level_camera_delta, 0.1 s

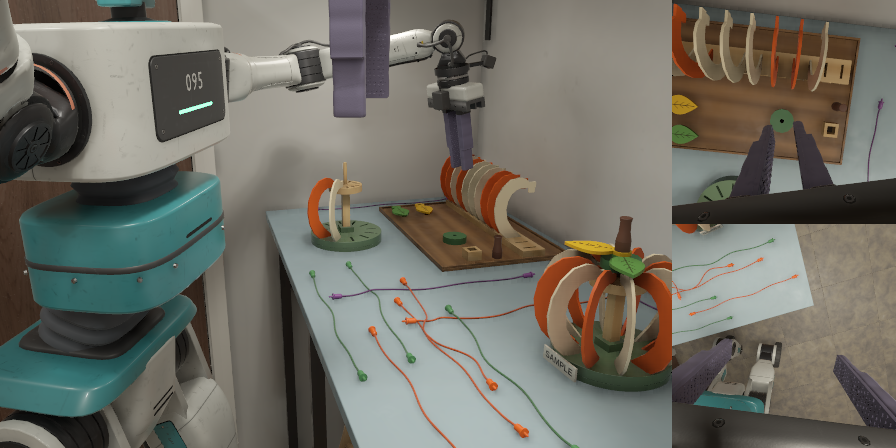R 24 54 547, 0 100 0, -21 0 -98, 128. L 260 276 1276, 15 99 4, 45 -3 -89, 24. Base. Camera 459, -1 30 95, 100 2 0

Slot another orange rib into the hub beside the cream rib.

R500501500500500500500 L559502508503519496500 B500500500
